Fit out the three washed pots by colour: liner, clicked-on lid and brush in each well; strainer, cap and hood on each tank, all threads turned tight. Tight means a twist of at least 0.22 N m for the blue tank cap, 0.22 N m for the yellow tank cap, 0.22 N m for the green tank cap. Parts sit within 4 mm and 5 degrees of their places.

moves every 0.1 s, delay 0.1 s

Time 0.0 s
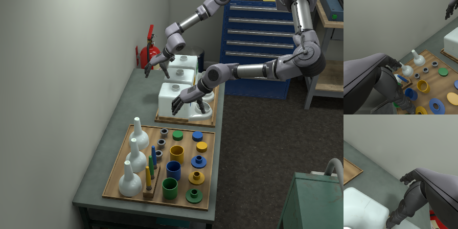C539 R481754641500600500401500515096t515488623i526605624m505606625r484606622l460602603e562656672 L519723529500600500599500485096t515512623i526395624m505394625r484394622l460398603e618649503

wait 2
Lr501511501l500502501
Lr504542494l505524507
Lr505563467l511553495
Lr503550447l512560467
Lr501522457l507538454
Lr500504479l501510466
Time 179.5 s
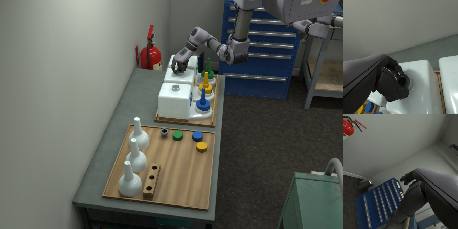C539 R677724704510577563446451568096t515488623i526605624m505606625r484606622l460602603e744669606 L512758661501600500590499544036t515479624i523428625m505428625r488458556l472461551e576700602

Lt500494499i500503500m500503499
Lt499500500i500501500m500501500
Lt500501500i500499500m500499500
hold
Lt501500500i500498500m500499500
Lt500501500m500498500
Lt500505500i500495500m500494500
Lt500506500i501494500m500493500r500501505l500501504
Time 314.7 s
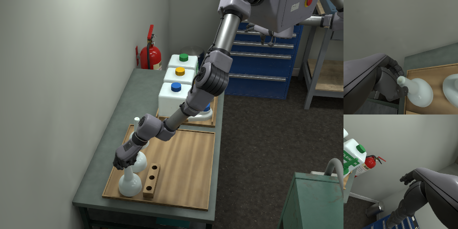C539 R618724696488577563426451546096t515488623i526605624m505606625r484606622l460602603e714669626 L454768493500600500594500535032t515475624i523428625m505428625r489460565l473462559e537664494

Lm500499500
hold
hold
Lt500497500i500501500m500502500
Lt500494500i500504500m500505500
Lt500494500i500504500m500505500
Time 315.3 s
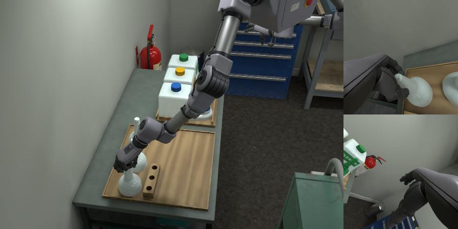C539 R617724696488577563426451546096t515488623i526605624m505606625r484606622l460602603e714669626 L454770493500600500594500535037t515479625i523427625m505427625r489460566l473462560e537667496

Lt500495500i500504500m500505500
Lt500495500i500504500m500505500
Lt500500499i500505500m500505500
Lt500497499i500501500m500501500
Lt501490497i500503499m500503498r500500499l500500499
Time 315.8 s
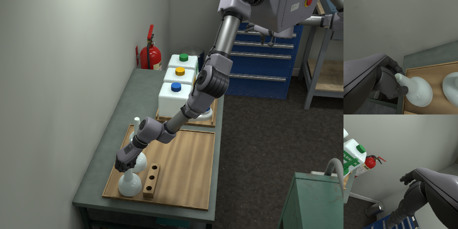C539 R617724696488577563426451546096t515488623i526605624m505606625r484606622l460602603e714669626 L454770493500600500594500535026t515474625i522433626m505434626r489460566l473462560e537667496

Lt501482496i500504499m500504498r500500497l500500497
Lt501482495i499507498m500506497
L500498501t501484496m500507497r500500497
L499490501i499509498m500508497r500500497l500500498
L496481502l500500498
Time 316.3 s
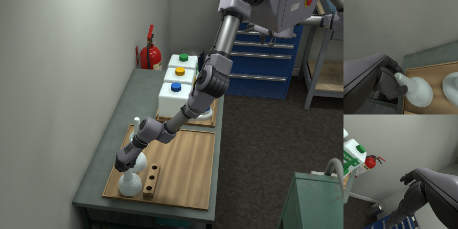C539 R617724696488577563426451546096t515488623i526605624m505606625r484606622l460602603e714669626 L454770493500600500594500535023t515471624i522432625m505434625r489460563l473462557e537667496

L489473507r500500497l500500498
L481469517r500499497l500500498
L475468526
L473468533r500499498l500499498
L473467539
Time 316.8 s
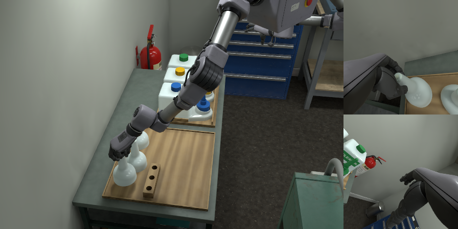C539 R617724696487577563426451546096t515488623i526605624m505606625r484606622l460602603e714669626 L448757499500600500593500535023t515472624i522432626m505434625r488459558l473462554e530655491

L475468543
L481471545t502485496r500499499l500499499
L486473547
L490474549499503500500
L494476551500506500500m500507498r500499499l500499499
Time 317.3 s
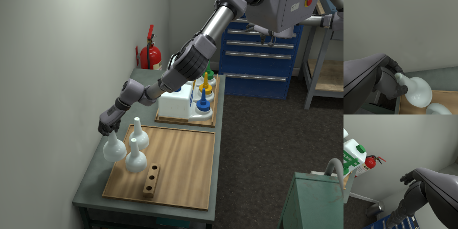C539 R617724696488577563426451546096t515488623i526605624m505606625r484606622l460602603e714669626 L437742521500600500594500535023t515472624i522432626m505435625r488458557l472461552e517646493

L499478553500511500500
L503480553500515500500
L506482552500518500500
L509483552500519500500
L510484552500520500500
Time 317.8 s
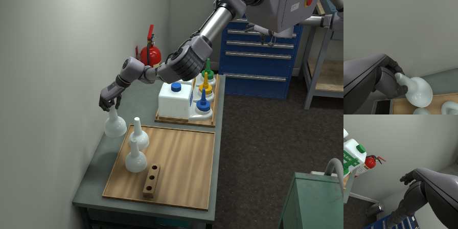C539 R617724696488577563426451546096t515488623i526605624m505606625r484606622l460602603e714669626 L436730547500600499599500516023t515472624i522432626m505435625r488457556l472460551e515650497

L511486551501520500500
L512486551501520499500
L514487551500519500500
L515487553500520500500
L515489552500520500500
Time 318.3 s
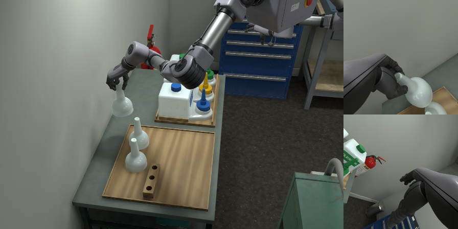C539 R617724695488577563426451546096t515488623i526605624m505606625r484606622l460602603e713669626 L442723574500600499598500481023t515472624i522432626m505435625r488457556l472460551e518664505

L515488552501520500500
L516490552501520500500
L516490551500520500500
L515491551500519500500
L516491552500520500500
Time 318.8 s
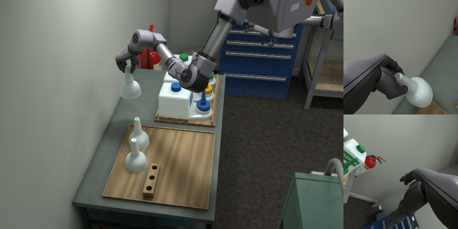C539 R617724696488577563426451546096t515488623i526605624m505606625r484606622l460602603e713669626 L450717600499600500585500448023t515472624i522432626m505435625r488457556l472460551e523683526

L516493551500520499500
L515493552500520500500
L515493553500520500500
L514494552500519500500
L513495552500519500500
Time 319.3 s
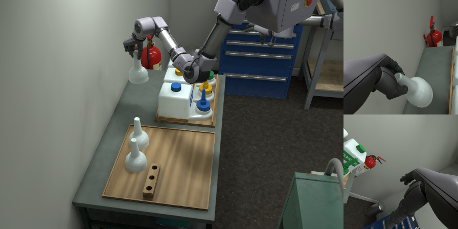C539 R617724696488577563426451546096t515488623i526605624m505606625r484606622l460602603e713669626 L458713627500600500562500422023t515472624i522432626m505435625r488457556l472460551e527692555

L512496553500519500500
L511497553500520500500
L510497553500520500500
L509498554501519500500
L508500554501519500500
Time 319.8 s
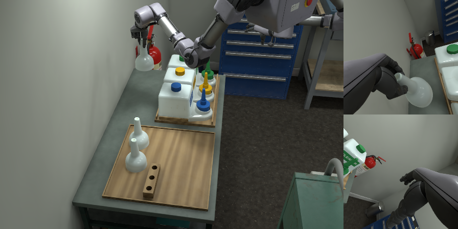C539 R617724696488577563426451546096t515488623i526605624m505606625r484606622l460602603e713669626 L464711655500600500531500405023t515472624i522432626m505435625r488457556l472460551e528689583

L507501555500518500500
L504502554500514500500
L503502551500510500500
L502503542501506500500
L501502528501502501500
